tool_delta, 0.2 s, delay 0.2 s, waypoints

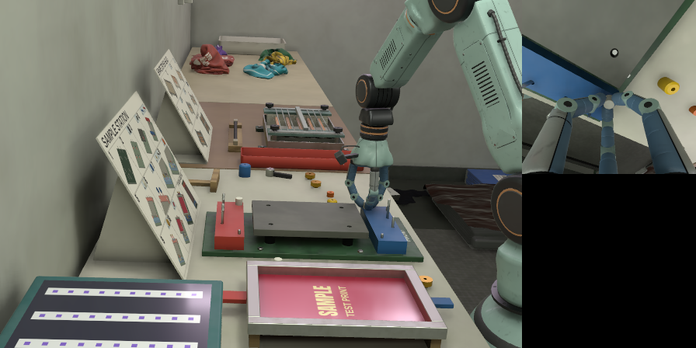R 261 507 1435, 1 100 -1, -6 1 100, 9, tips 0 -13 146, 11 6 145, -11 4 146. Base. Camera 561, 1 30 95, 100 -5 0

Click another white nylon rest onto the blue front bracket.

R500500500500500500491t500518491i480486486m521489485 B500500500
